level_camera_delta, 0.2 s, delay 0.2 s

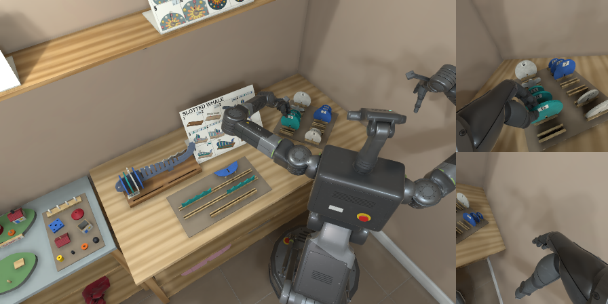R 724 904 947, 0 100 0, 37 0 93, 96, tips 15 -12 123, 21 106 124, 4 106 125, -13 107 122, -28 104 102. L 271 1251 1232, 36 91 -19, -46 0 -89, 1, tips 15 -37 124, 24 -54 126, 7 -54 126, -10 -40 61, -21 -40 56. Base. Camera 1360, -4 79 62, 100 4 0

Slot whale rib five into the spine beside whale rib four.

R500500500t500500500 L476428488500490500499t502485495i498509497m499508496r500499496l500499497 B500500500
